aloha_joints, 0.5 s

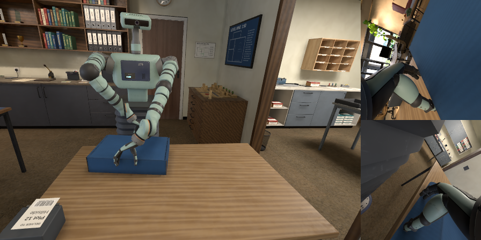R joints 89 13 -131 111 1 -39 105, 255 37 61, 14 0 -99, 3 100 0, 72, tips 13 -3 105, 18 80 105, 4 82 105. L joints 76 5 -126 21 -7 44 56, 582 -5 73, 30 -3 -95, 7 100 -1, 70, tips 13 2 104, 18 -81 105, 4 -81 105. Torso joints 371. Base. Camera 1305 133 566, -93 14 -35, 13 99 5
[1.318, 0.081, -2.201, 0.364, -0.114, 0.774, 0.973, 0.87, 0.013, 0.002, 0.104, 0.018, -0.081, 0.105, 0.004, -0.081, 0.105, 1.552, 0.234, -2.282, 1.937, 0.026, -0.685, 1.839, 0.89, 0.013, -0.003, 0.105, 0.018, 0.080, 0.105, 0.004, 0.082, 0.105, 0.371, 0.000, 0.000, 0.000]

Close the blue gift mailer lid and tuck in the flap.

[1.314, 0.075, -2.203, 0.347, -0.117, 0.784, 0.972, 0.87, 0.013, 0.002, 0.104, 0.018, -0.081, 0.105, 0.004, -0.081, 0.105, 1.548, 0.231, -2.285, 1.925, 0.025, -0.676, 1.838, 0.58, 0.013, 0.017, 0.106, 0.017, 0.068, 0.107, 0.004, 0.075, 0.105, 0.371, 0.000, 0.000, 0.000]
